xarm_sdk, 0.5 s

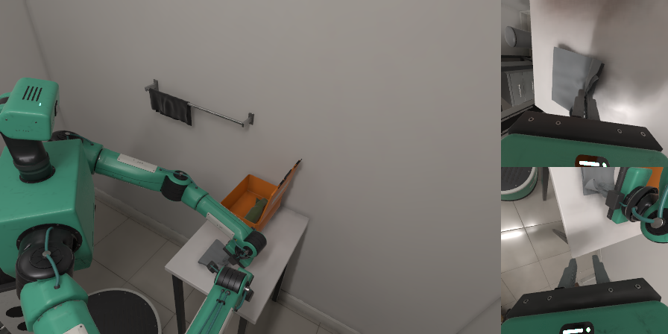R 555 -314 161, 33 27 -90, 69 59 43, 31. L 579 -97 28, -32 38 -87, 56 -66 -50, 3. Base. Camera 312 -755 1063, 35 71 -61, 93 -36 10
right.set_servo_cartesian([555.5, -314.2, 160.5, 154.7, 0.3, 130.4])
right.set_gripper_position(239)
left.set_servo_cartesian([579.0, -97.2, 27.7, -150.0, -0.1, 39.9])
left.set_gripper_position(23)
base.move(0.0, 0.0, 0.0)

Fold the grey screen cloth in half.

right.set_servo_cartesian([555.4, -313.8, 160.6, 154.7, 0.3, 130.4])
left.set_servo_cartesian([578.3, -96.3, 28.9, -151.2, -0.1, 39.5])
left.set_gripper_position(139)
